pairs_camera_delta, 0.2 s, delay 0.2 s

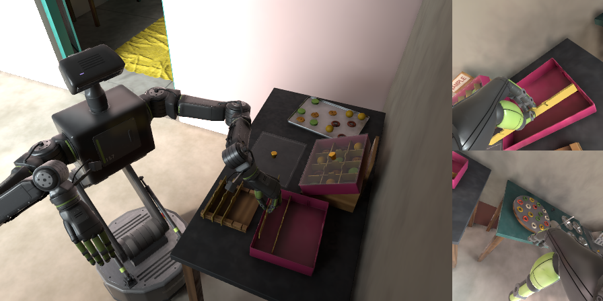R -343 246 933, 2 72 69, 69 49 -53, 96, tips 15 -12 123, 21 106 124, 4 106 125, -13 107 122, -28 104 102. L 137 187 1134, 8 74 67, -94 -17 30, 0, tips 15 -40 124, 24 -54 126, 6 -54 125, -10 -42 57, -22 -41 52. Base. Camera 1053, -2 -72 -69

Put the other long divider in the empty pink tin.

R: position x=+0 y=+0 z=+0 rotation rx=+0.0 ry=+0.0 rz=+0.0 | L: position x=+71 y=+26 z=-30 rotation rx=+0.0 ry=+1.2 rz=+0.6 thumb thumb_x=+1 thumb_y=-10 thumb_z=-3 index index_x=-1 index_y=+6 index_z=-2 middle middle_x=-1 middle_y=+6 middle_z=-3 ring ring_x=+0 ring_y=-1 ring_z=-1 little little_x=+0 little_y=+0 little_z=+0
